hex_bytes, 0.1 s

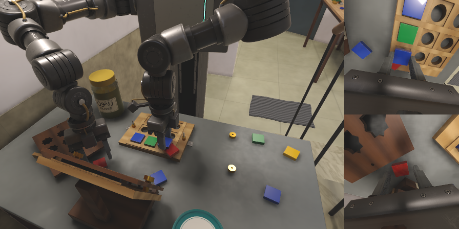R -246 489 375, 9 98 -17, 89 0 46, 56. L -41 471 427, 1 100 -1, 36 1 93, 37. Base. Camera 517, -3 65 76, 100 4 0

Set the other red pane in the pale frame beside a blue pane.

80380281C8008008007E7800800807800800800C0E800800800
